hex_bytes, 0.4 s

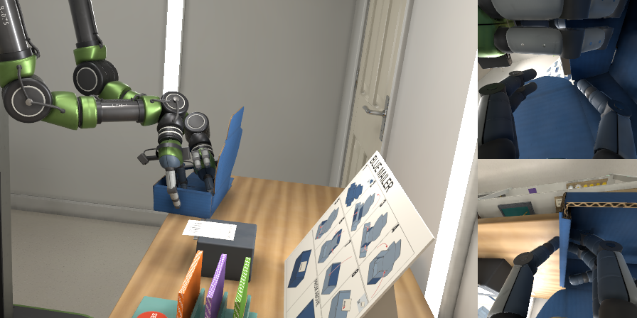R -109 467 1221, 20 97 -16, 11 13 98, 5, tips 0 0 145, 12 23 146, -12 21 146. L -41 410 1242, 11 4 -99, 31 95 7, 63, tips 0 41 146, 12 -40 146, -12 -40 147. Base. Camera 503, 3 27 96, 100 -9 0

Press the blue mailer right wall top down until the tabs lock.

800800800800800800FFF8008237DD8007CE7E78007D67F180A6E17D07F08067F37E5800800800800800800800800800800800800
